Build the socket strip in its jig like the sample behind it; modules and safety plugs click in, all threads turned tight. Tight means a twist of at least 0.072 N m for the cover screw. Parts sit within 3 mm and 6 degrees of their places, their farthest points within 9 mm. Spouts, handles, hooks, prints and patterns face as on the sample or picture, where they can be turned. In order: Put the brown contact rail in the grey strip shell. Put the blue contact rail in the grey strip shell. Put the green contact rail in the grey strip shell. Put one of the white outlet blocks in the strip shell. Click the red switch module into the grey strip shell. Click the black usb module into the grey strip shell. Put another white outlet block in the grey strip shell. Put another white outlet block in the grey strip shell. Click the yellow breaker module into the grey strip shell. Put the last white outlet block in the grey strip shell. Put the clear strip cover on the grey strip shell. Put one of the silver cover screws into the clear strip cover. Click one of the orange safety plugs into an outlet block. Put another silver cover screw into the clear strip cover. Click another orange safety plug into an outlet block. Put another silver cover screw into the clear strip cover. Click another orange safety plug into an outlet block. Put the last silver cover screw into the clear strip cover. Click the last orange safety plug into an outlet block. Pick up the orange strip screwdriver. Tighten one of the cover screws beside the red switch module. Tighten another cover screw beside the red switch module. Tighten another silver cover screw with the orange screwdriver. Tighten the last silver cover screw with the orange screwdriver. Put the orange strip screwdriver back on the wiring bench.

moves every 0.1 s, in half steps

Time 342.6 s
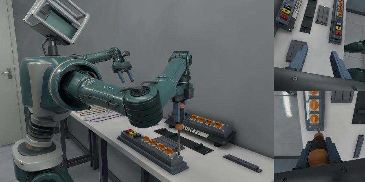C511 R540563437500600501574500567029e506533375 L488546557538575446418500442050e395519600

R504506500502616500500
R504506500500616500500
R504506500500618500500
R502506500500618500500
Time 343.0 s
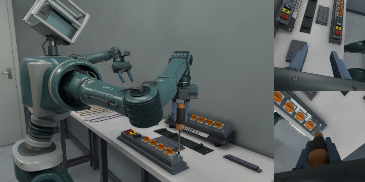C511 R541563437500600500600500490029e506534376 L488546557538575446418500442050e395519600

R502506498500618498500
R502506498500618498500
R502506498500618500500
R502506498500618500500
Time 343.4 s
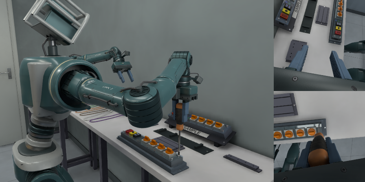C511 R541563437500600500559500420029e506533375 L488546557538575446418500442050e395519600

R502506498498618500500
R502506498498618500500
R500506498498616500500
R500506498498618498500
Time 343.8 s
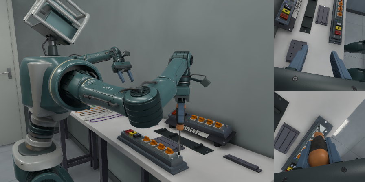C511 R541563437500600500480500402029e506534375 L488546557538575446418500442050e395519600

R500506498498618498500
R500506498498618500500
R500506498500618500500
R500504500498608500500
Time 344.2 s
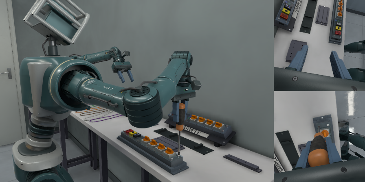C511 R540563437500600500414500449029e506533375 L488546557538575446418500442050e395519600

R500492500498560500500
R502482498498502500500
R502482498500444500500e502496500
R500492500500406500500e500494498
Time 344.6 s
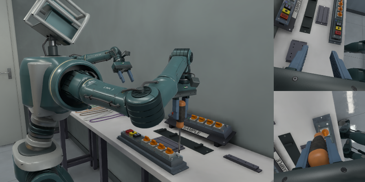C511 R540561437499600499420499439029e507534376 L488546557538575446418500442050e395519600

R502498500500388498500
R502500500500386498500
R502500500500384500500
R500500502500384500500
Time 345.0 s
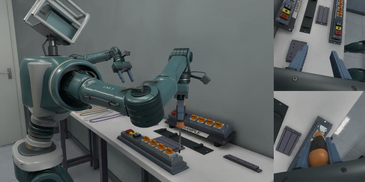C511 R541561437500600499491499400029e507533376 L488546557538575446418500442050e395519600

R500500502500386500500
R500500502500386500500
R500500502500384500500
R500500502500384500500
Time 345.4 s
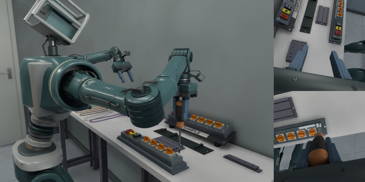C511 R541561437501600500568500426029e507534376 L488546557538575446418500442050e395519600

R500500502500384498500
R500500502500384498500
R500498502500386500500
R498498502500386500500
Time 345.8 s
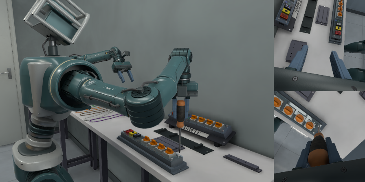C511 R541561437501600501600499501029e507534376 L488546557538575446418500442050e395519600

R498500500500384500500
R498500500498384500500
R498500500498386500500
R498500500500386500500
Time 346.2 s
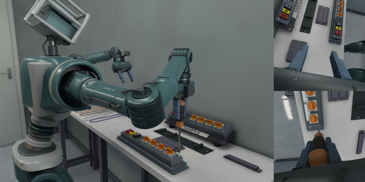C511 R540561438500600501566499575029e507534376 L488546557538575446418500442050e395519600

R498500498500384500500
R498500498500384500500
R498500498500384500500
R500500500500390500500
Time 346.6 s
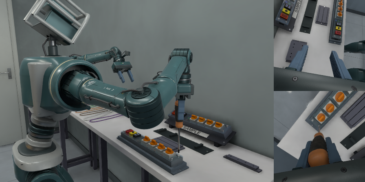C511 R540561437499600501488499599029e507534376 L488546557538575446418500442050e395519600

R500510500500418500500
R500522500500450500500
R500518498500476500500
hold
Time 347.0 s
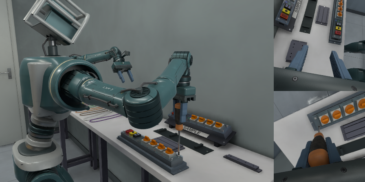C511 R540563437499600501457499590029e506534375 L488546557538575446418500442050e395519600

hold
R500506502498548500500
R500506502498594500500
R502506502500614500500
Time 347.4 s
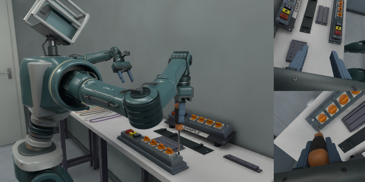C511 R540563437500600501497499600029e506534376 L488546557538575446418500442050e395519600

R502506500500616500500
R502506502500618500500
R502506502500618500500e497494494
R504506500500618500500
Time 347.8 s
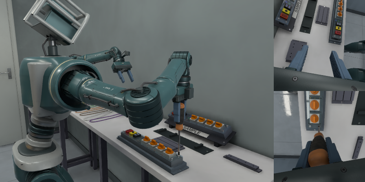C511 R540563437500600500572500569029e506534376 L488546557538575446418500442050e395519600

R504506500502618500500
R504506500500618500500
R502506500500616500500
R502506500500618500500
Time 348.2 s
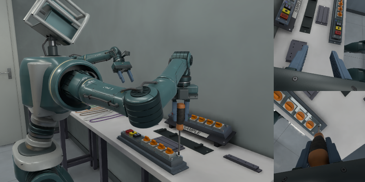C511 R541563437500600500600500493029e506534376 L488546557538575446418500442050e395519600

R502506498500618498500
R502506498500618498500
R502506498500618500500
R502506498500618500500
